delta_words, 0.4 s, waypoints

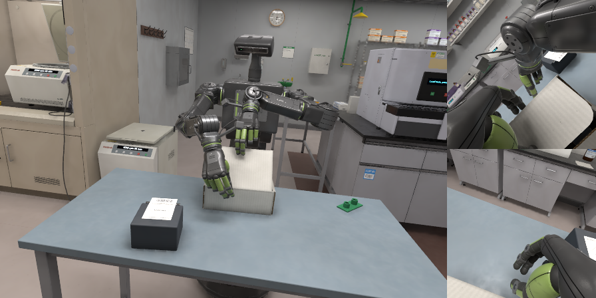R 47 398 788, 41 91 7, -11 13 -99, 14, tips 15 33 124, 23 61 125, 6 61 125, -10 40 66, -21 39 60. L 88 309 935, 3 97 -22, 23 21 95, 59, tips 15 -10 124, 24 -84 125, 6 -85 125, -10 -40 66, -22 -39 59. Base. Camera 1342, 2 31 95, 100 -7 0

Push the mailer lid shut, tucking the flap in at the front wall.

R right 8 down 7 away 11 close 1t500500500i500500500m500500500r500500500l499499500 L down 15 near 6 tipnear 7 tipleft 1 open 1t500501500i500500500m500500500r500500500l500500500 B500500500
